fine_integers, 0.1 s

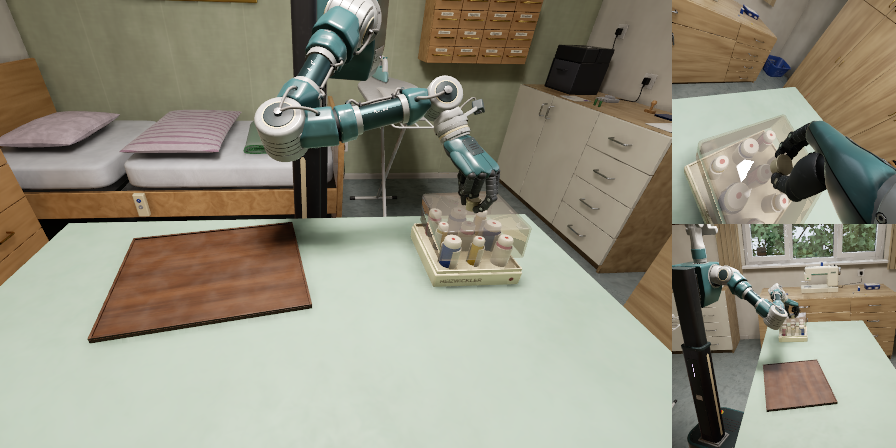R 399 -386 150, 8 -2 -100, 75 -66 7, 20, tips 15 29 124, 24 63 126, 6 63 125, -10 43 56, -22 42 51. Base. Camera 286 -1066 487, -22 81 -54, 96 27 3
39950,-38565,15036,28194,12749,1000,1952,1515,2863,12443,2382,6306,12582,558,6325,12503,-1025,4270,5615,-2185,4191,5065,0,0,0

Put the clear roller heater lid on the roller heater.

40081,-38557,13773,28145,12717,1016,427,1806,5073,11738,2135,4969,12164,546,5366,12110,-1039,4296,5612,-2115,4112,5110,-19,-6,1
